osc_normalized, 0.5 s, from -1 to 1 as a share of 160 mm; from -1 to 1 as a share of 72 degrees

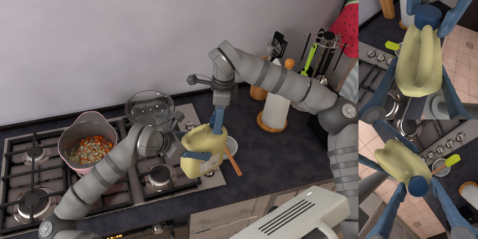R 532 5 338, 0 0 -100, 96 -28 0, 60. L 508 72 255, 28 -73 -62, -93 -36 0, 86. Camera -152 257 1122, 67 -12 -73, -18 -98 0

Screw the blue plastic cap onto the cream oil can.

[0.009, -0.002, -0.001, -0.001, 0.001, 0.381, 0.04, 0.002, -0.001, 0.002, 0.004, -0.005, 0.001, -0.31]
